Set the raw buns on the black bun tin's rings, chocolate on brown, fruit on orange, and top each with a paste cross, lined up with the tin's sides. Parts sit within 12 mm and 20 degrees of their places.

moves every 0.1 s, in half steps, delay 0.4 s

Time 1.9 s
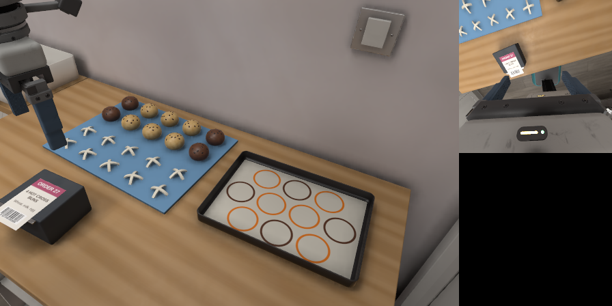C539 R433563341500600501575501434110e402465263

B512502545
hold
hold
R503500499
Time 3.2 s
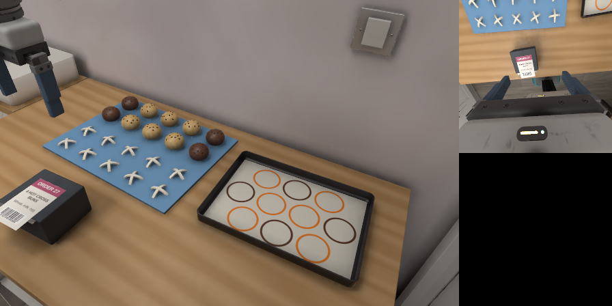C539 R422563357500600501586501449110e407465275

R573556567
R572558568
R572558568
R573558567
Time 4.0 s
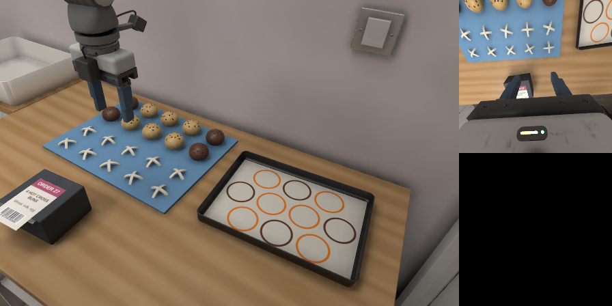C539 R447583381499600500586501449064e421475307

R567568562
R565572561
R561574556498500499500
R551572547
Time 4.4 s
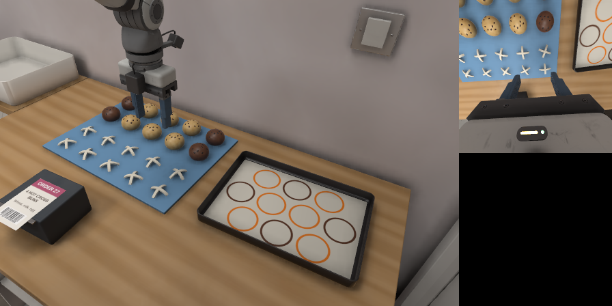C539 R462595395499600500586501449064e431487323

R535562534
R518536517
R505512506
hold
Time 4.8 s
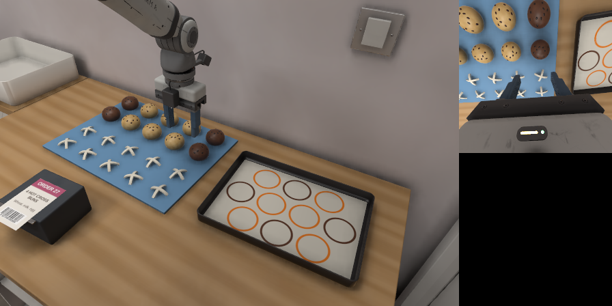C539 R476610407499600499586500449064e441503337

hold
R509544501
R517584504502500501497
R514582505
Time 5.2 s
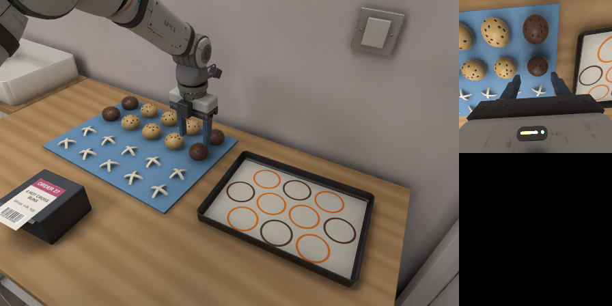C539 R481619412500600499586500449064e445512342

R507542505501500498500
R498512499501500498497
hold
R501502498500500500497
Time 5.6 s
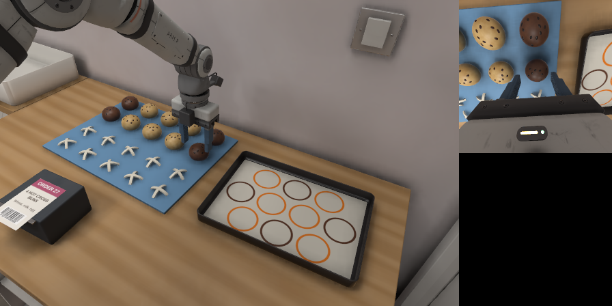C539 R483627412499600499586500449064e447518344

hold
R500498500500500500497
hold
R500496500
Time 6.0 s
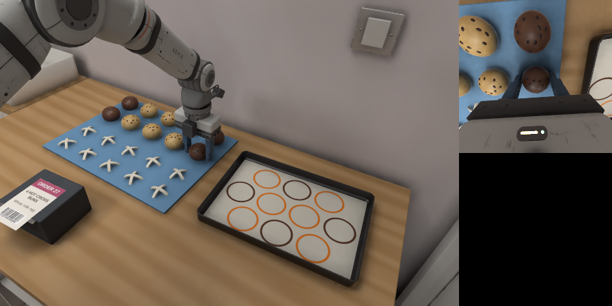C539 R483633413500600500586500449058e448521346

R500480500500500500497
R504460498500502500500
R519436486500512500500
R537426470500522500497
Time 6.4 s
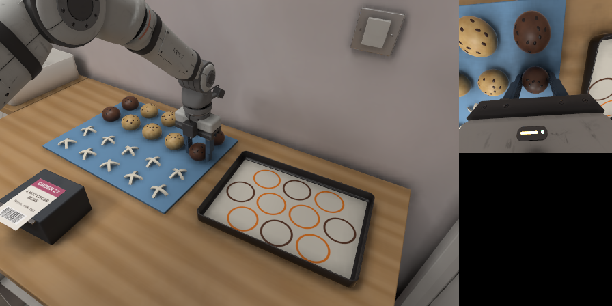C539 R483633413500600500586500449054e448521346

R564444452500526500500
R583472438500528500500
R592494432500528500497
R592498432500528500500
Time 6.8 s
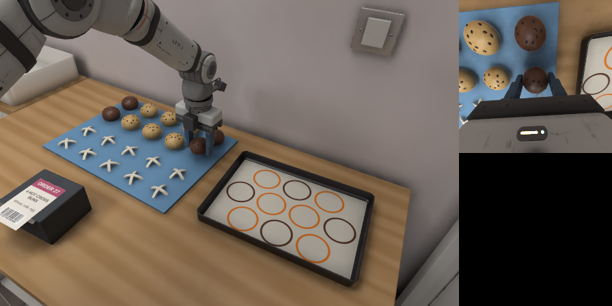C539 R485626412500600500585500447052e448517343

R592498432500528500500
R593498430498528499500
R593500430498528499497
R592500432500528500500
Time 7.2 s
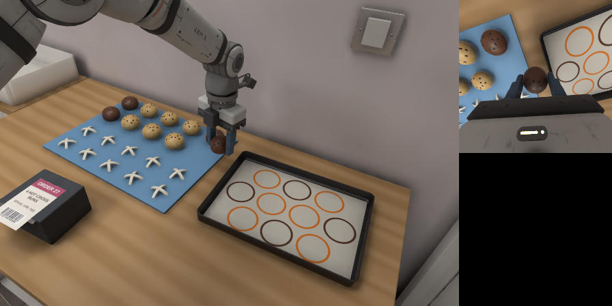C539 R501618400500600500572500431050e455512335

R592500432500528500500
R593500430500528500500
R593500430499528497500
R593500430499528497497
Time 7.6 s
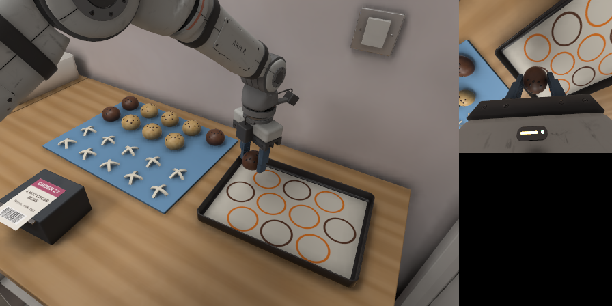C539 R520618386500600500557500418048e465513328

R592502432500528500500
R589508433500526500500
R579514440500522500500
R563518453498518499500
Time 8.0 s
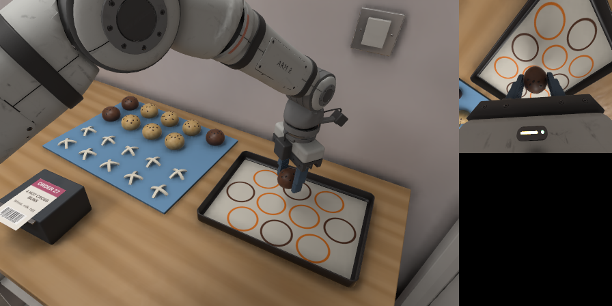C539 R539618371500600500539500408047e475517320

R535514473498510499500
hold
R501498498
hold
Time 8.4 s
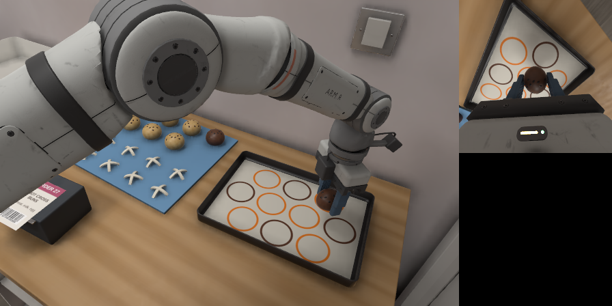C539 R558620358499600500521500402046e485526313

R503506499
R508536498
R515564496
R512562496
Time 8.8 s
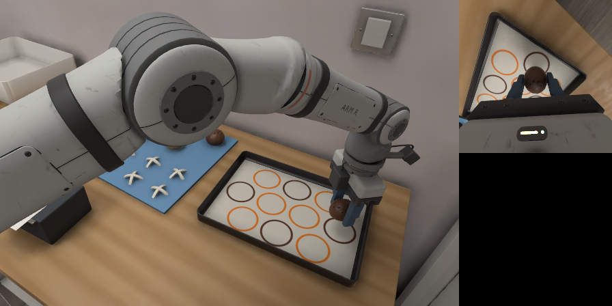C539 R562621354500600500517500401046e487529312

R506538499501502498518
R500514500
R498504499500500500500
hold
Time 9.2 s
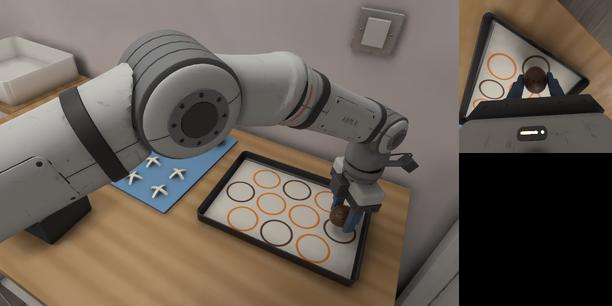C539 R564628354500600500517500401046e489535312

hold
hold
hold
hold
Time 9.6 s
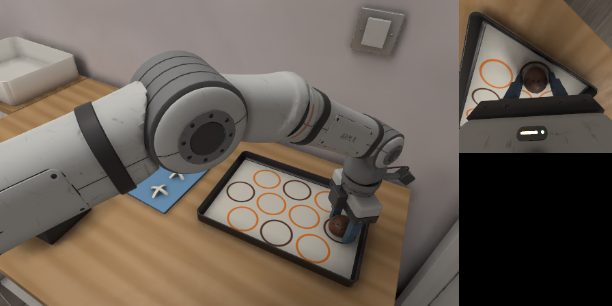C539 R565634354500600500516500401058e490538312

R500472500
R497444505
R480426523501494498500
R458432544501486498500
R439452568501482498500
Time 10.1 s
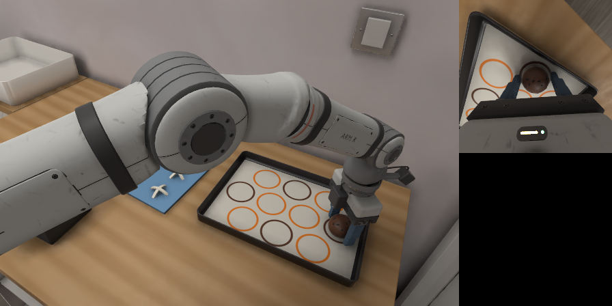C539 R565634354500600500517500401064e490538312

R426476580501482498500
R422494587501484498500
R419498587502484497500
R420500586502484497500
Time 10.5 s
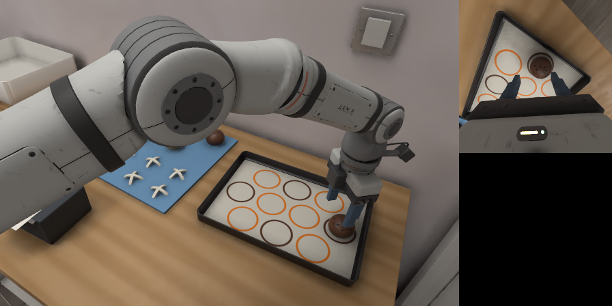C539 R561621358501600500521500402064e486529314

R420498586501484498500
R422500587501482498500
R420500589501482498500
R419500587501484498500
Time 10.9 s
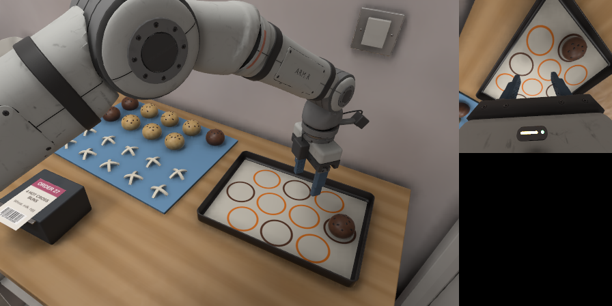C539 R545618376503600501533500406064e477522322

R420498586501484498500
R420500586502484497500
R422500587502482497500
R422504587501482498500
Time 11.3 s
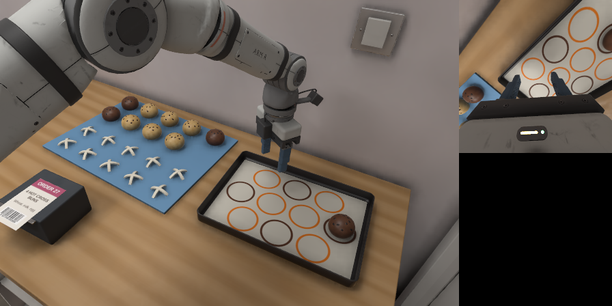C539 R528618394504600502544500410064e468521331

R423508585501484498500
R431516574503486499500
R443520558503490499500
R470514533501494498500
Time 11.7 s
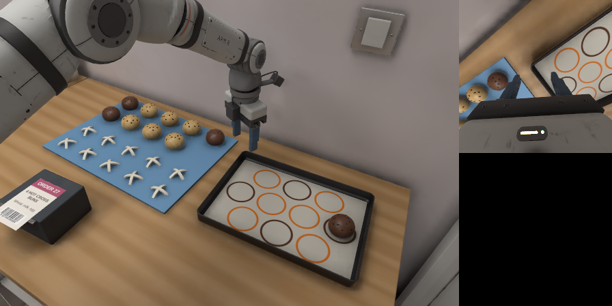C539 R512618412506600504555500416064e459524340

R489506512
hold
hold
hold
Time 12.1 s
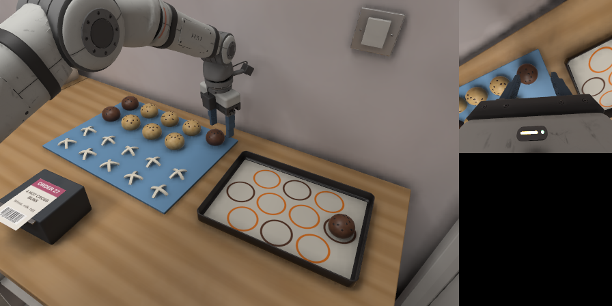C539 R497621428506600505563500422064e452531348

hold
R501498498
hold
hold
R501500498
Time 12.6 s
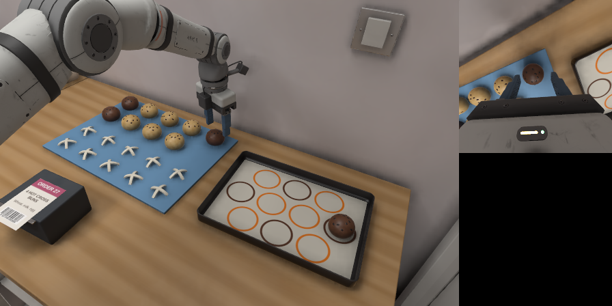C539 R496622429507600505564500423064e451532349

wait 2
R492528504
R487556505500500500497
R488560504
R496536502
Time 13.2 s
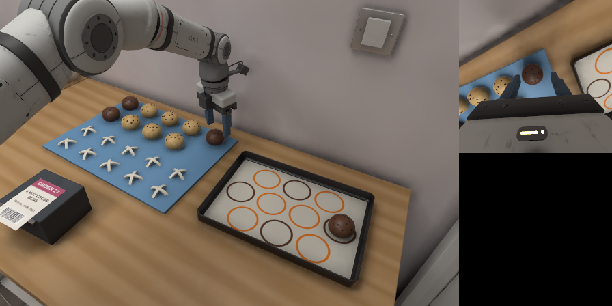C539 R496622429507600505564500423064e451532349

R500514500
R500504500502500501497
hold
R501498498500500500497
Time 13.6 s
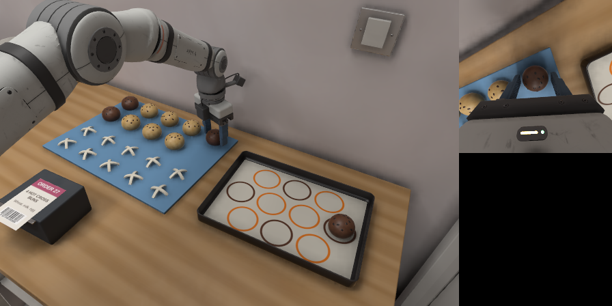C539 R494631430507600505564500423061e451536351

hold
R500498500500500500497
hold
hold
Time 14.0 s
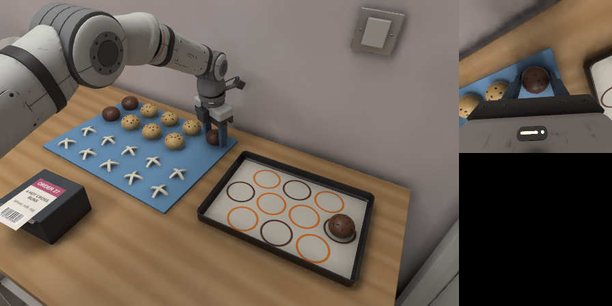C539 R494632430506600506564500423055e451537351

R500482500
R501460496500500500497
R509436480
R520428456
R534446429500500500497
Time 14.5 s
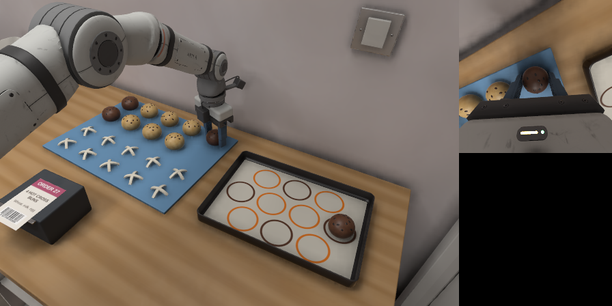C539 R494632430506600506564500423053e451537351

R541472407
R545492398
R546496396500500500497
R545498398
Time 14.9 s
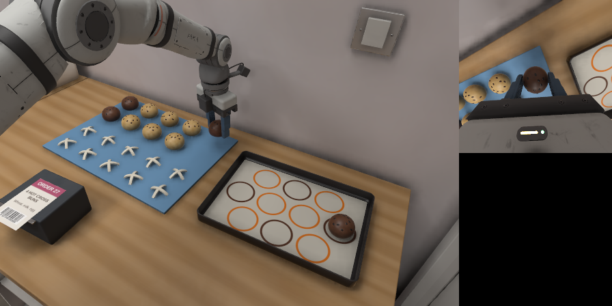C539 R497620424507600506564500423051e451528347

R546498396
R546498396
R546500396497500501497
R545498398
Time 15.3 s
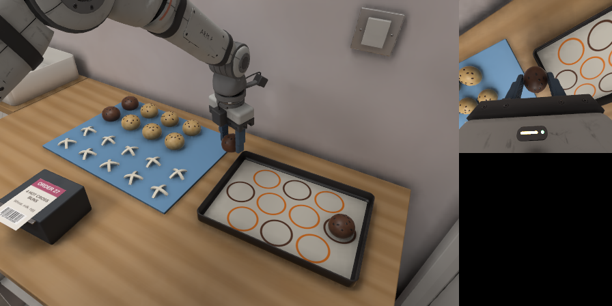C539 R507618403507600506564500423049e455514336

R545500398
R545504398500500500500
R546508401
R540518413500500500497
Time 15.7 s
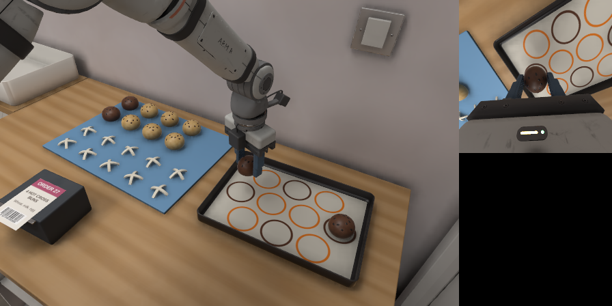C539 R516618381507600506564500423047e461506325

R530522431
R517516461
hold
hold
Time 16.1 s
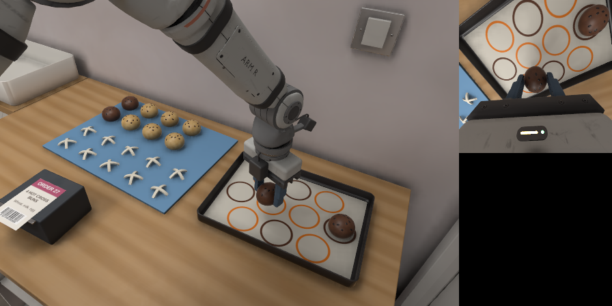C539 R526619361507600506564500423046e466501315

R500498500
R501504498
R504530491
R506554485
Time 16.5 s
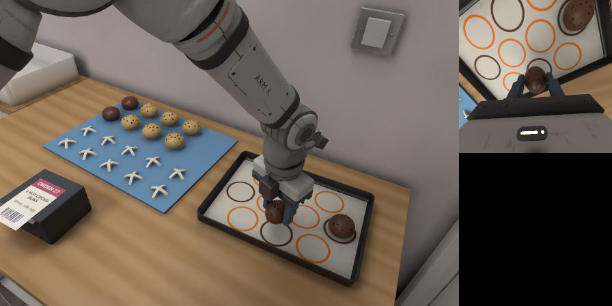C539 R529622354507600506564500423045e469502310

R505552486
R501532496500500500519
R498514499
hold
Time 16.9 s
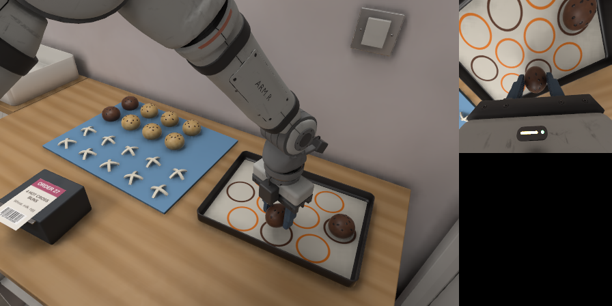C539 R529626352507600506564500423045e470503311

R500500500
hold
hold
hold
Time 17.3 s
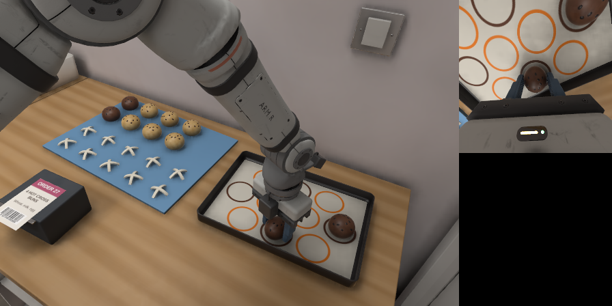C539 R530632351507600506564500423052e473507312

hold
R500474500
R498450503
R481432521
R461436543499500502500
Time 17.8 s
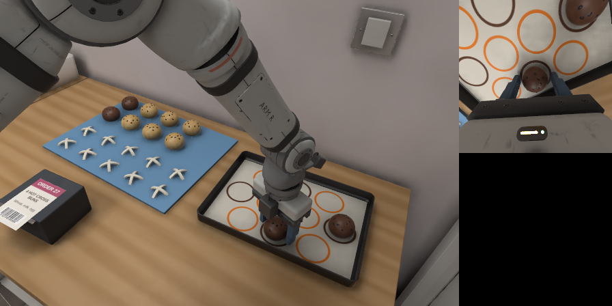C539 R530632351507600506564500423064e473507312

R444456564498500503500
R434478576
R428494581498500503500
R427498583
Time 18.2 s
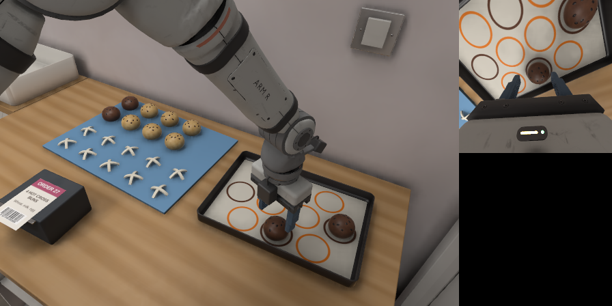C539 R527622354507600506564500423064e470502311

R428500581499500502500
R429500580499500502500
R426500580498500503500
R428500581
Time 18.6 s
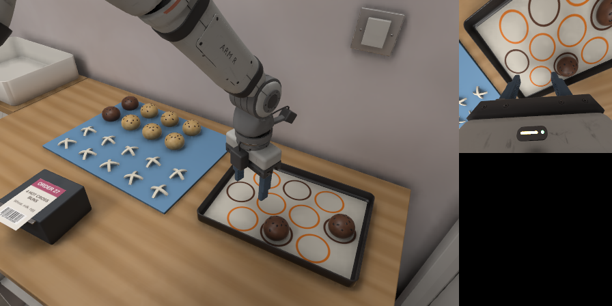C539 R513618370505600504564500423064e461499317

R428500581499500502500
R428500581499500502500
R428500581498500503500
R428500581
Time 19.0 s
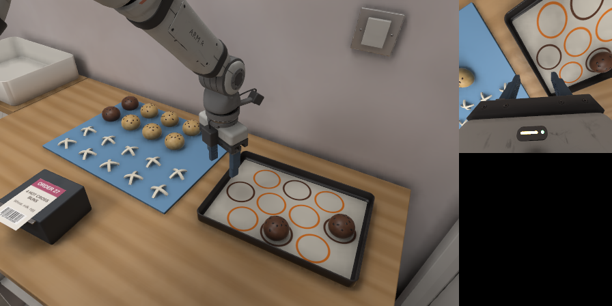C539 R498618387503600502564500423064e454501327

R428504581
R429508580501500503500
R438514569
R450518556499500502500
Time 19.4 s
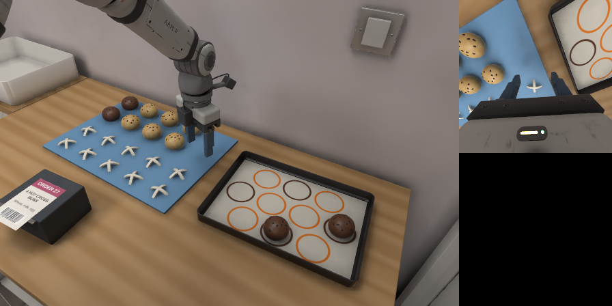C539 R483618404502600501564499423064e446506336

R471512531
hold
hold
hold
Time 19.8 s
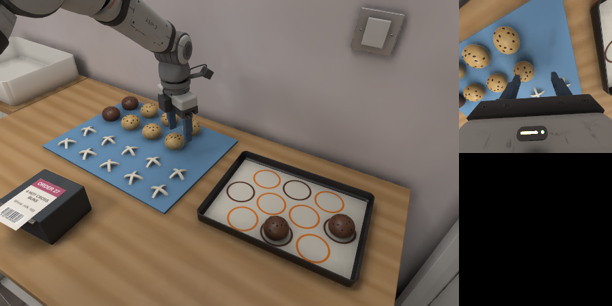C539 R470620419500600500564500423064e440513345

R494532505
R489562509500500500497
R490564508
R495538504
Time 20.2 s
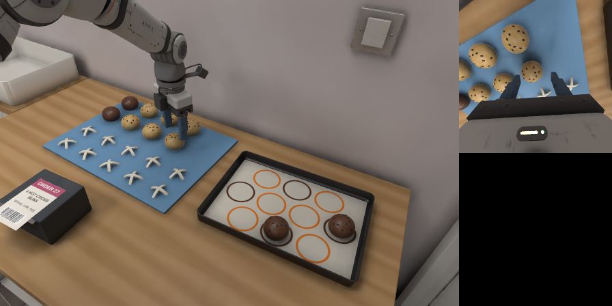C539 R467621422500600500564500423064e438516348

R498514499502500501497
hold
R503500499500500500497
hold
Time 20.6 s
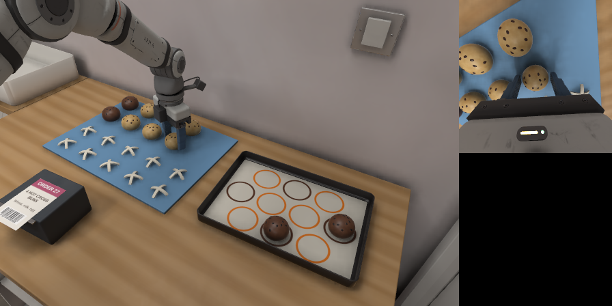C539 R466631424500600499564499423061e438522351

R500498500500500500497
hold
hold
R500500500500500500497
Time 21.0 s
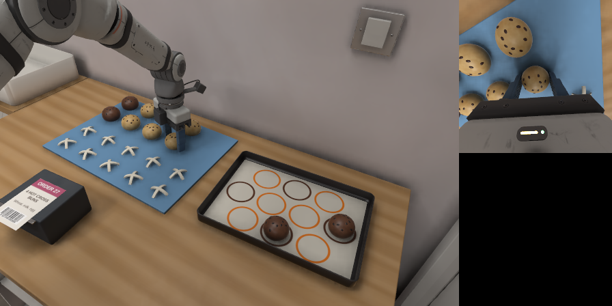C539 R466633424500600500564500423056e438523351

R500488500
R500470500
R510448490500500500497
R526430472500502500500
R551436450
